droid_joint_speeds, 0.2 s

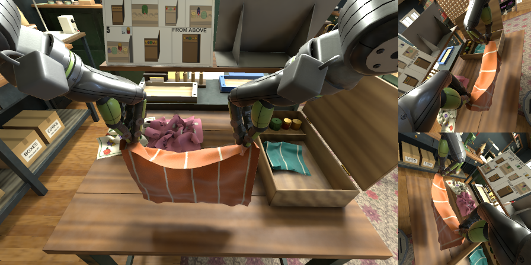R joints 128 49 -90 126 103 -68 41, 357 -70 314, 1 0 -100, 75 66 0, 0, tips 14 40 125, 21 51 126, 4 49 126, -13 47 122, -28 49 110. L joints 138 55 -102 125 109 -65 29, 362 134 314, 2 0 -100, -73 68 -1, 0, tips 14 -42 125, 21 -47 125, 4 -48 126, -13 -47 122, -28 -49 109. Torso joints 356. Base. Head 0 40. Camera 107 14 538, 76 -1 -64, 0 -100 1

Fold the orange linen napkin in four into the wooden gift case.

[0.03, 0.04, 0.02, 0.06, 0.03, -0.02, 0.03, 1.00, 0.000, 0.000, 0.000, 0.000, 0.000, 0.000, 0.000, 0.000, 0.000, 0.000, 0.000, 0.000, 0.000, 0.000, 0.000, 0.06, 0.03, -0.02, 0.07, 0.03, 0.00, 0.03, 1.00, 0.000, 0.000, 0.000, 0.000, 0.000, 0.000, 0.000, 0.000, 0.000, 0.000, 0.000, 0.000, 0.000, 0.000, 0.000, -0.004, 0.000, 0.000, 0.00, 0.00, 0.00]
